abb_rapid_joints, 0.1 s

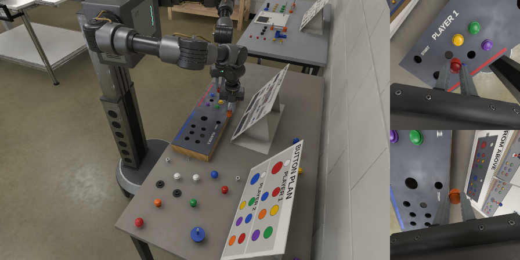R joints 91 10 -111 75 -70 6 56, 584 -118 150, 0 -1 -100, 98 18 0, 21. L joints 92 9 -114 96 -66 0 113, 493 81 138, 0 -1 -100, -90 -44 1, 20. Torso joints 882. Base. Camera 678 -1029 907, -20 68 -70, 96 28 -1
T_ROB_R: MoveAbsJ [91.2,9.9,-111.4,75.0,-70.0,6.3,55.5], vmax, fine, tool0;
T_ROB_R: g_MoveTo 20.8;
T_ROB_L: MoveAbsJ [92.4,8.9,-114.1,96.4,-65.9,-0.1,112.8], vmax, fine, tool0;
T_ROB_L: g_MoveTo 20.3;
Set_torso [881.6];
Set_base [0.0,0.0,0.0];

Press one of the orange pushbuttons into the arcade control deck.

T_ROB_R: MoveAbsJ [91.4,10.7,-111.0,77.0,-70.1,5.5,56.6], vmax, fine, tool0;
T_ROB_R: g_MoveTo 0.3;
T_ROB_L: MoveAbsJ [92.6,8.9,-114.0,97.6,-66.2,-0.7,114.0], vmax, fine, tool0;
T_ROB_L: g_MoveTo 0.0;
Set_base [19.2,0.3,1.8];
